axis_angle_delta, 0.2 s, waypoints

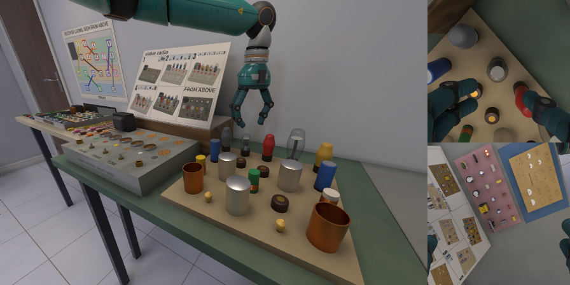R 297 -365 334, 0 1 -100, 0 100 1, 126, tips 0 -75 146, 12 74 147, -12 74 147. L 542 334 117, 0 0 -100, 90 -43 0, 46, tips 0 34 146, 12 -30 147, -12 -30 147. Base. Head 49 23. Camera 168 70 236, 61 69 -39, 75 -66 0

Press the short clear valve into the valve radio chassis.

right position: 0.0 0.0 0.0; rotation: -0.28 0.96 -0.04 0.1
left position: 0.3 0.8 -1.4; rotation: -0.03 -0.43 0.90 0.2; gripper: 4.2; thumb: 0.0 -0.5 -0.1; index: 0.0 0.4 -0.1; middle: 0.0 0.4 -0.1
